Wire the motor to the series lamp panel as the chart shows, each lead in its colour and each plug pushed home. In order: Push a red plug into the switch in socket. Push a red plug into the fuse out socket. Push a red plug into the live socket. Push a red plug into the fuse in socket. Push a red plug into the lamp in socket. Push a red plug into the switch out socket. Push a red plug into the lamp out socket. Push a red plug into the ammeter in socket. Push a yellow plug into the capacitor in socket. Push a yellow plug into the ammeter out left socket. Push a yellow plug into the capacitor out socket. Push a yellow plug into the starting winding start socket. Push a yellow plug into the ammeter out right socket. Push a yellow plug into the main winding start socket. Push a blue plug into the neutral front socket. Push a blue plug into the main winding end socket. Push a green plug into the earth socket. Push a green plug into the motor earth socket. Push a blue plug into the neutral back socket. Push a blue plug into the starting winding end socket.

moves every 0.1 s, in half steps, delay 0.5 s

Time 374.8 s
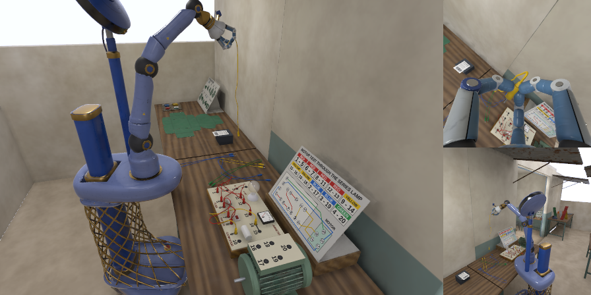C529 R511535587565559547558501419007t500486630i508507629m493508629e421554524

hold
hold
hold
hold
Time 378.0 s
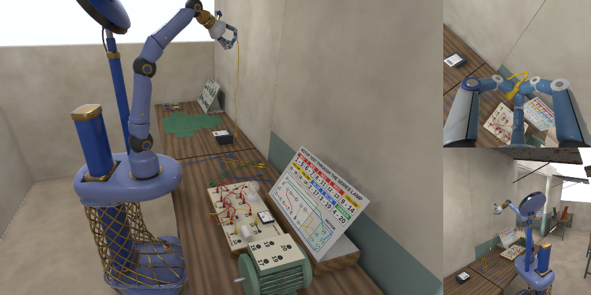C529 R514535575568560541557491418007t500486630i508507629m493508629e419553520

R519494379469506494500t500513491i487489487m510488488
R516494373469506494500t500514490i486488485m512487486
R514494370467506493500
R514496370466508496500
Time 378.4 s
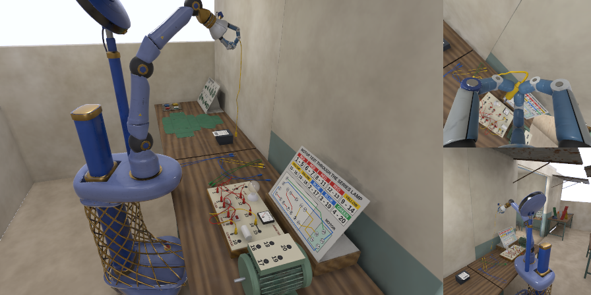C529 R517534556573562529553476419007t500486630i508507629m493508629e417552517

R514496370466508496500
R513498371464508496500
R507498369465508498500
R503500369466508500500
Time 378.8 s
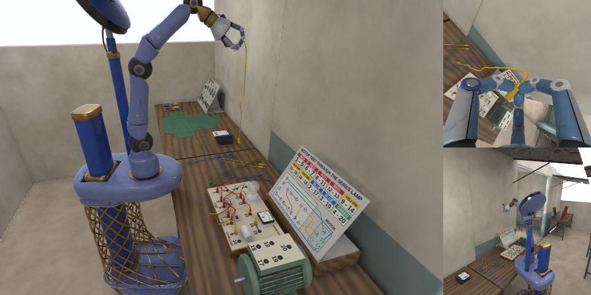C529 R521533529577562513549456425007t500486630i508507629m493507629e417552513

R497504372467506502500
R491506373467506506500
R483506375468508508500
R477510376469508510500
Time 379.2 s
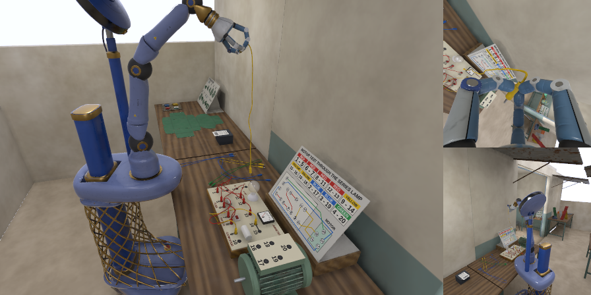C529 R524532501579561493544436436007t500487630i508507629m493507629e418552511

R469512378470506512500
R465514380474506514500
R460520383475506518500
R459526390478506518500
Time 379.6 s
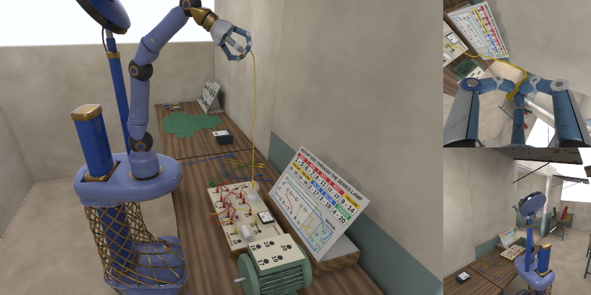C529 R522533473577559476543424451007t500487630i508507629m493507629e421553509

R456534401482504521500
R455542408488504524500e522506486
R457550419492502527500e527508483
R461552430495500525500
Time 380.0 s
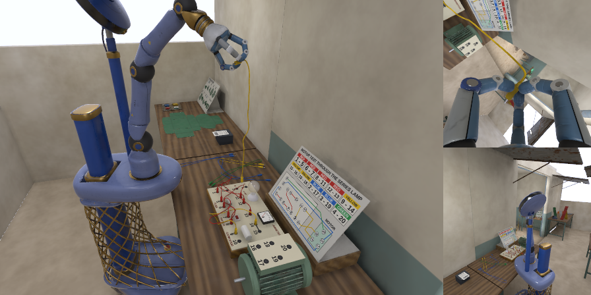C529 R515536446570560461549420466007t500487630i508507629m493507629e423553506

R461550439497500524500
R465550446500500525500
R474548455502500521500
R480546463503500519500
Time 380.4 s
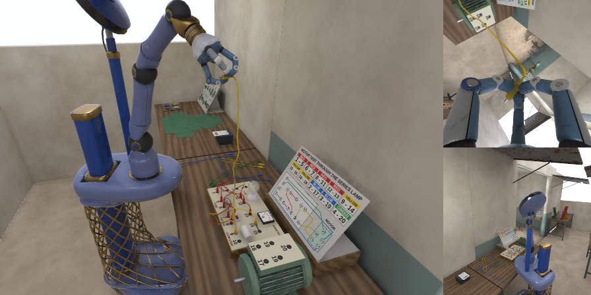C529 R506544425559565452561425474007t500487630i508507629m493507629e427554502

R483542473505498518500t500512493i487489487m510488489
R489540483508498514500t500509495i491491491m506490493
R494536489508498511500
R498532496508498511500
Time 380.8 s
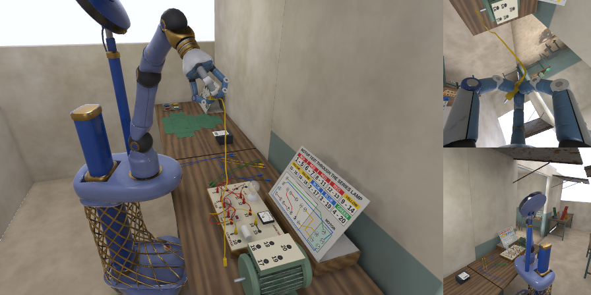C529 R498556413547574452574437475007t500487630i508507629m493507629e432557497

R499524498506500508500
R500518500505500504500
hold
R500502500501500502500
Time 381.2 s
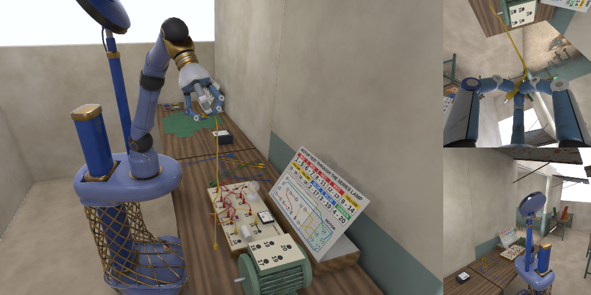C529 R495565407539581456581447474007t500486630i508507629m493507629e435559493

hold
hold
hold
hold
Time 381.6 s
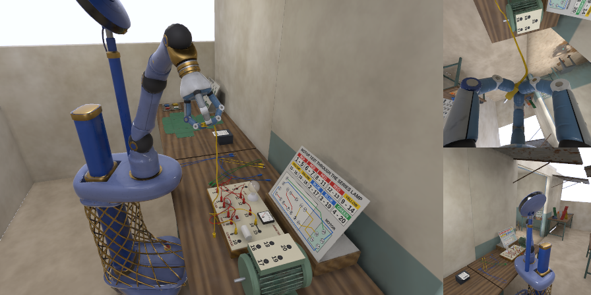C529 R494570407535584459584452473007t500486630i508507629m493507629e436560492

hold
hold
hold
R499500503
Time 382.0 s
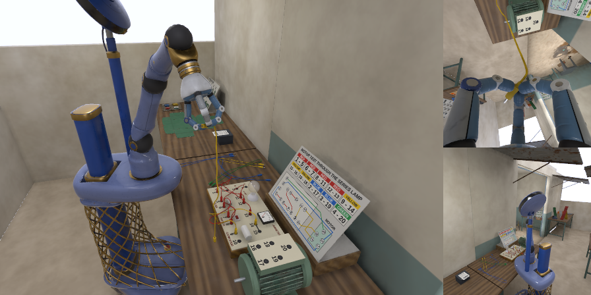C529 R494570407534585459584453472007t500486630i508507629m493507629e437560491

R499510507500498500500
R497524515
R497546529499496503500
R498566542497494504500t500510494i491490490m507489492
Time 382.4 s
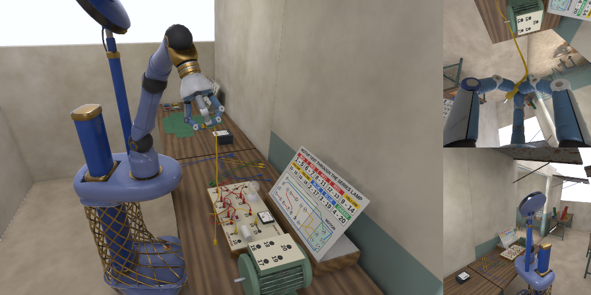C529 R494570407534585459584453472007t500486630i508507629m493507629e437560491

R498586556496492505500t500512493i489489488m509488490
R496598561496492505500t500513492i487488486m510487488
R495602564498492505500t500514491i486488485m511487487
R497604563498492505500
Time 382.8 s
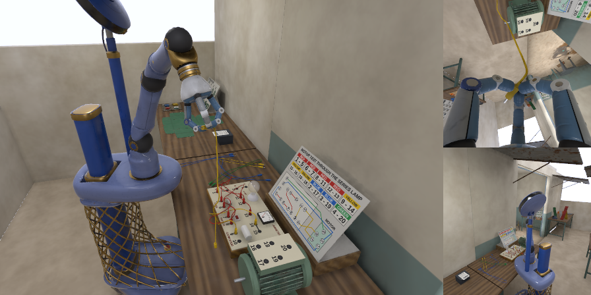C529 R494573408535585460584453473007t500486630i508507629m493507629e435558494

R498606564498492505500
R496604565498492505500
R495606564500492504500
R501604561502490504500
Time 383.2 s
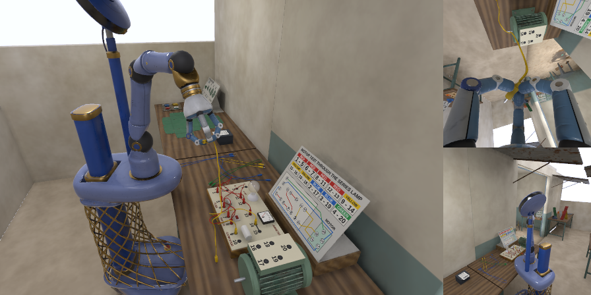C529 R494590419535584459586454479007t500486630i508506629m493507629e419553504

R509604552511488503500
R517602541522486502500
R527596524534486500500
R535584511542484498500
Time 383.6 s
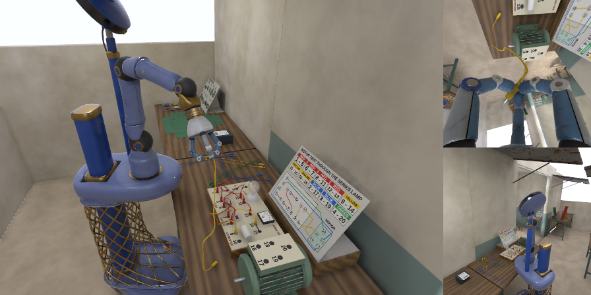C529 R493616434534585459589457486007t500486630i508506629m493507629e405552506

R546582501550482496500
R556592495561478490500
R564600493568476484500
R568606491572476482500
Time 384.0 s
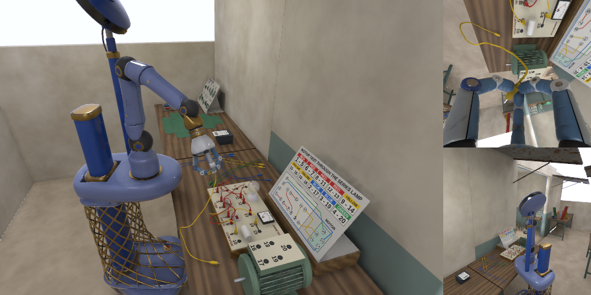C529 R496639445536589471591460490007t500486630i508506629m493507629e415552506

R563606491568478482500
R555610493560480481500
R545612494550484483500
R534612496540490486500
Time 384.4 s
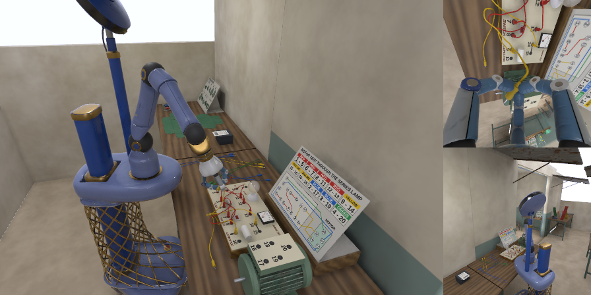C529 R504655447538592505592463487007t500486630i508506629m493507629e438558501

R526606498529494487500
R517590498518496491500
R511566499510498493500t500516491i484489486m514488486
R506540499504500495500
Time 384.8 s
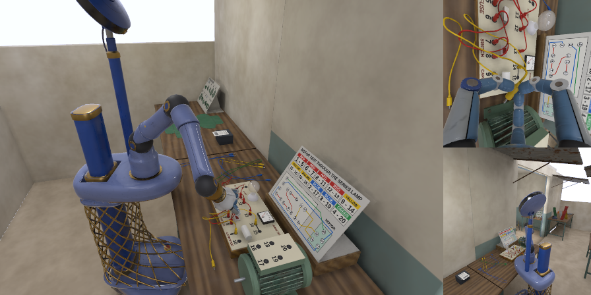C529 R518681447541572557591461483007t500486630i508506629m493507629e463592467

R502522499
hold
R502506504t500514492i485488486m514487486
Rt500513492i486489487m513488487
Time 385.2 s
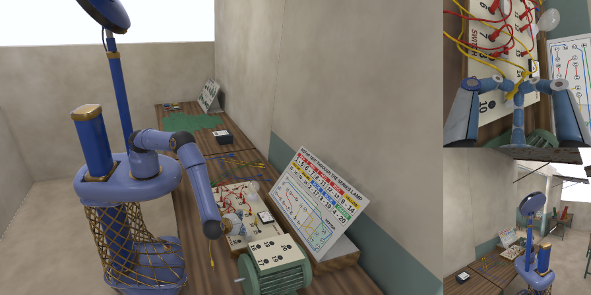C529 R523702447541557571589459481007t500486630i508506629m493507629e466615456

Rt500512493i486489488m513488488
Ri487489488m512488488
Rt500511494i487489489m512489489
Ri488490489m511489489
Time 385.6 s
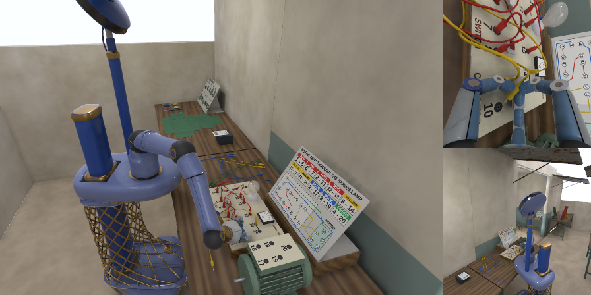C529 R523706447542556572589459480006t500488630i508508630m493508630e466618454

hold
R502504499504500498500i489490490m510489490
R497514490509502495500t500510494
R497520486508502494500
R502518492
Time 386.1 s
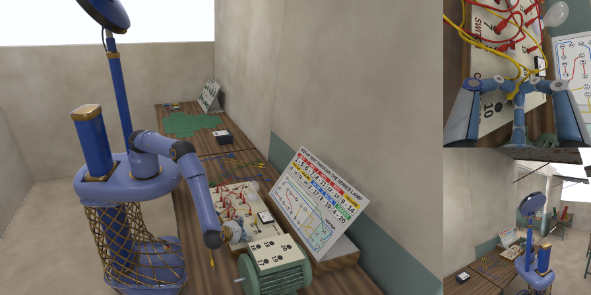C529 R523706447542556572589459480007t500488630i508508630m493509630e466617455

R509510500t500510495i491492492m508491492
R511508503t500510494i490491491
R514510504t500511494i489491491m507491492
R513510502t500511493
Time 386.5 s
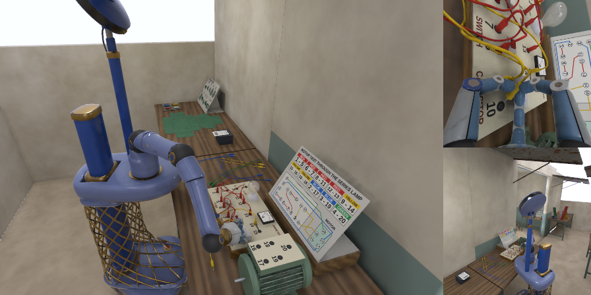C529 R523708445543552574588458478007t500487631i508507630m493508630e465622452

R511508503i489492491m505491493
hold
hold
R508504502503494501500
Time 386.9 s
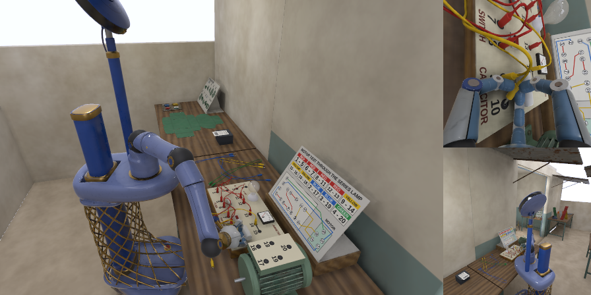C529 R523710444545552573587457477006t500486632i509507631m496508630e464624451

R504502500503492501500
R500500496501488502500
R497498490503482505500
R495496482507478512500m504490494
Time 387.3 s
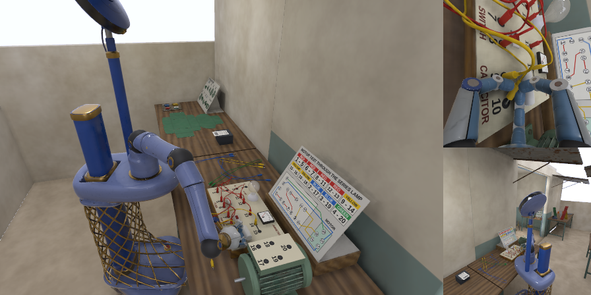C529 R523710444545552573587457477006t500486632i509506631m496508630e464624451

R495496478506476520500
R496498480495476525500
R498500483485476526500i489492491m504490493
R500500487474478528500t500511493i489493492m502490494
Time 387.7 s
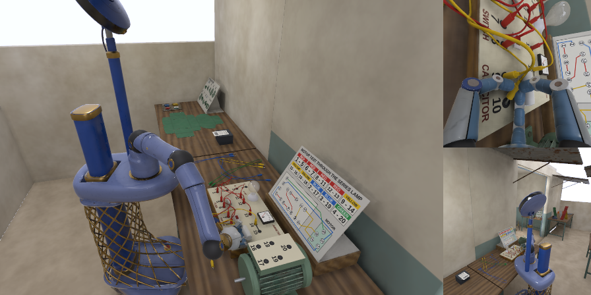C529 R522710444538552577589459483006t500486632i509506631m495508630e464628451

R502502490467480527500t500510493i490494492
R504502495462482522500i491494493m500489495
R514498501458484515500t500509494i492494494m502490494
R518500508453484514500
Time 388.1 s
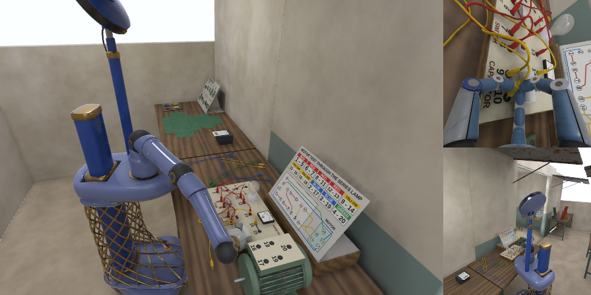C529 R521708441515558580597474500007t500487632i509507631m496508631e464645450

R508500502449484511500t500510494i491494495m504490494
R502496499450486504500t500513493i490492493m506489492e549410596
R503496501448486496500t500513492i489492492m507488491
R504496500449486489500i490492492m507489491
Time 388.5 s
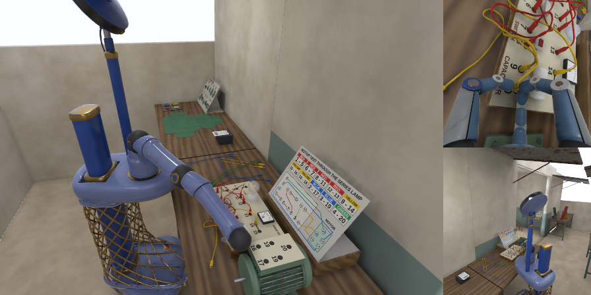C529 R520708438497578563598491516007t500486632i509506630m496509630e470637456

R502494499451486485500t500512493i491492493m506489492
R504496498460486485500
R505498497473488487500t500511493i492492493m505490492
R504498498485492492500i493493494m505490493
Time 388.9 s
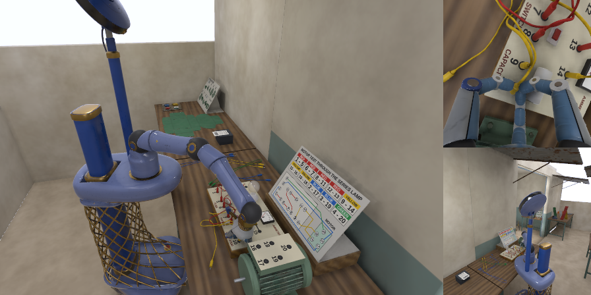C529 R522710438490595531596502527007t500486632i508507630m496509630e481617476

R502500499
Rm504490493
hold
hold
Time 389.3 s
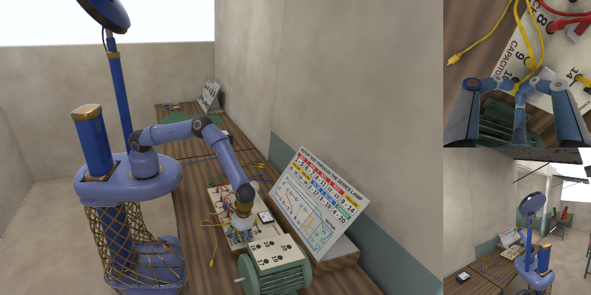C529 R523709437498600505594500534007t500486632i508507630m496509630e482606488

R498494501
R498486501505502497500
R495484503519506492500
R490486507532512488500i494492495
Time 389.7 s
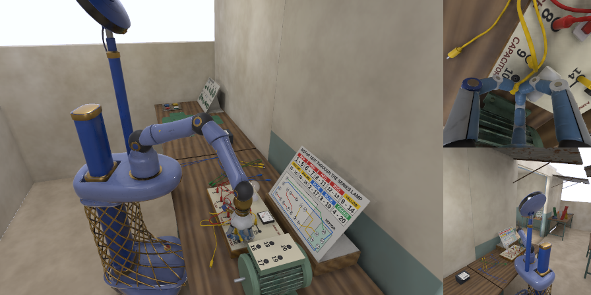C529 R523709437500600501593499536007t500486632i508507630m496509630e482604491

R490488510543514484500
R488490511550516483500e472508426
R485492510553516485500
R486492512553516485500
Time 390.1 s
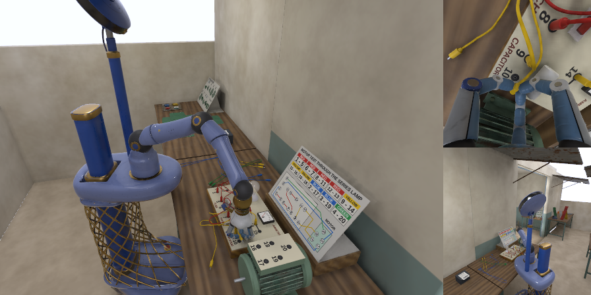C529 R523707437502600506594495534007t500486632i508507630m496509630e480602489

R488494511552516486500
R490498510544512490500
R494504506530508493500
R496508502516504496500
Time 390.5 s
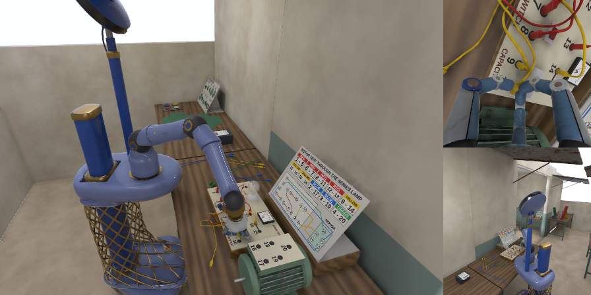C529 R521705441515591538595476519007t500486632i508507630m496509630e475603474

hold
R498504501
hold
R500500500
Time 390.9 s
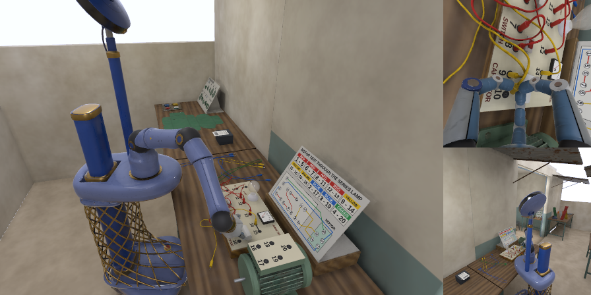C529 R519704443526575561594466502007t500486632i508507630m496509630e470610462

hold
hold
hold
R502510490496500502500i495491495m504490494
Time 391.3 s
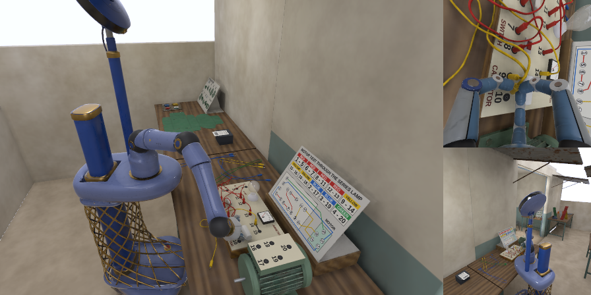C529 R519705444526573563594466500007t500486632i508507630m496509630e469611461

R502520483492500502500
R504518486
R505510497
R507510501498500501500
R508510502
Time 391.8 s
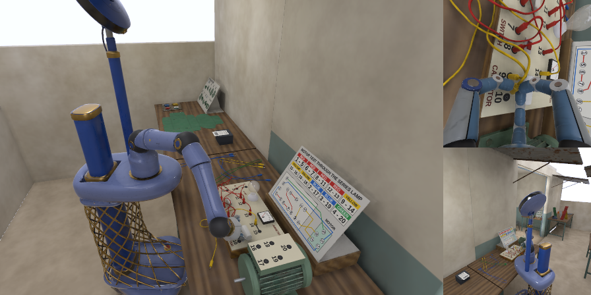C529 R519706443526574562594466501007t500486632i508507630m496509630e469612460

R505510502
R504508500
Rt499512492m505491493
hold
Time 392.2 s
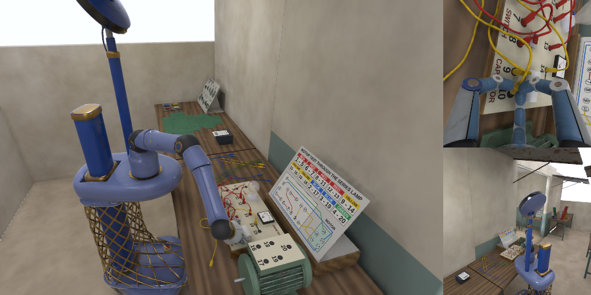C529 R520709441526575560594467501007t500486632i508506630m496509630e470614460

Ri493491494m506490492
Rt499513492i493490494
Rt499513491i492490494m507490491
R504504498492496502500t499514491
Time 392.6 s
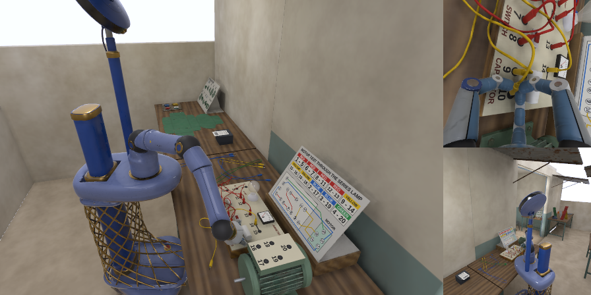C529 R520710441525576560594467502007t500486632i508506630m496509630e470615460

R503502496481492508500
R505500493473488517500
R507498492468486524500
R508498489464484526500
R509498491461482525500e535498565
R509498491458482518500e533488575
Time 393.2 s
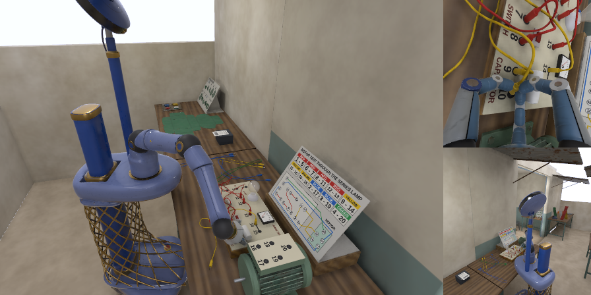C529 R520710441522580556595470506007t500486632i508506630m496509630e472613463

R511500494456484510500t499513491i493490494m505490492
R508500494457484500500
R506502494462486493500t499512492i493491495m504490493
R505502493476488493500
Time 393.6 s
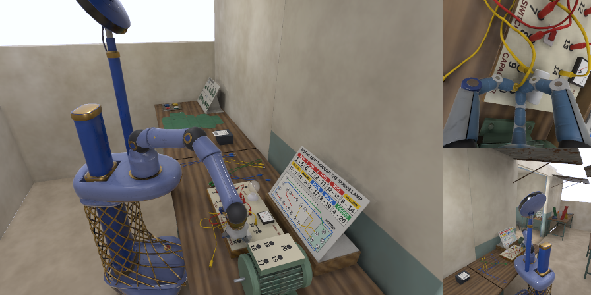C529 R521709439502594535597490522007t500486632i509506630m497509630e478611474

R505504493486490496500t499511493i494492496m503490494
R506504494495494498500t499512492i492492494m504490493
R503504496t499512492m503490493
Rt499512492i491493493
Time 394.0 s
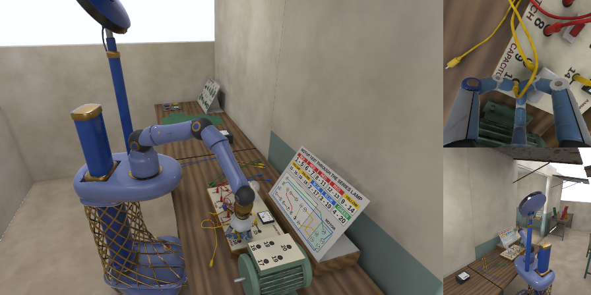C529 R522709437499600507594499534007t500486632i509505630m497509630e482605489

Rm503490494
R500502500
hold
Rt500509495i493495496m502492496
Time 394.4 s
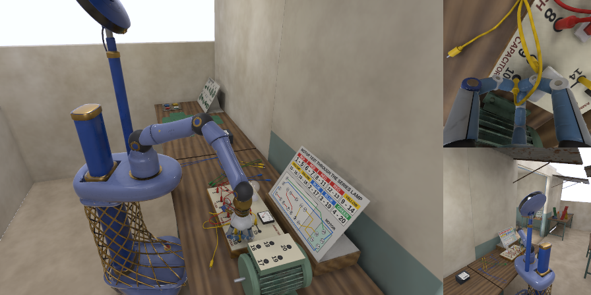C529 R523710436500600501592499538007t500486632i510504631m497509630e482604491

R501500502t500503499i498498499m501497499
R502500504t500499500i501500500m499500500
R502496504t500499500i501501500m499501500
R501492502t500498500i502501500m498501500
